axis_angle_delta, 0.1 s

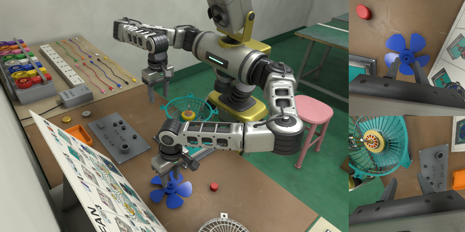R 341 -62 202, 0 1 -100, 100 1 0, 54. L 471 186 58, 0 0 -100, 100 1 0, 38. Base. Camera 780 585 718, -49 -61 -62, -79 61 2

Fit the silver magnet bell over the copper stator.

right position: 3.1 -5.0 -2.1; rotation: -0.99 0.10 -0.05 0.2
left position: 0.0 0.0 0.0
base: 0.0 0.0 0.0
